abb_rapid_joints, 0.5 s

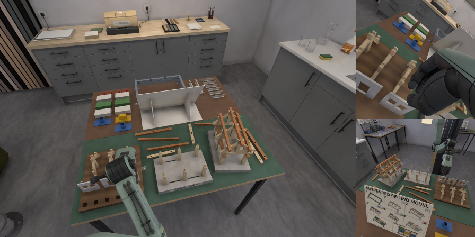R joints -79 6 119 -14 -87 18, 208 502 137, 3 5 -100, 54 84 5, 9, tips 20 43 147, 30 71 149, 8 71 149, -13 48 78. Torso joints 751. Base. Head 44 45. Camera 88 57 863, 50 49 -71, 70 -71 0
MoveAbsJ [-79.2,6.2,118.7,-13.7,-86.9,17.9], vmax, fine, tool0;
g_MoveTo 8.7;
Set_thumb [20.0,43.5,147.3];
Set_index [30.5,71.2,149.3];
Set_middle [8.0,71.3,148.7];
Set_ring [-13.4,48.5,77.6];
Set_torso [750.8];
Set_base [0.0,0.0,0.0];
Set_head [44.4,45.4];

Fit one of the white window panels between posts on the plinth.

MoveAbsJ [-79.3,3.6,114.1,-14.0,-80.1,19.0], vmax, fine, tool0;
g_MoveTo 16.3;
Set_thumb [19.2,38.1,148.5];
Set_index [31.0,73.7,149.8];
Set_middle [8.0,73.6,149.6];
Set_ring [-13.4,48.7,79.7];
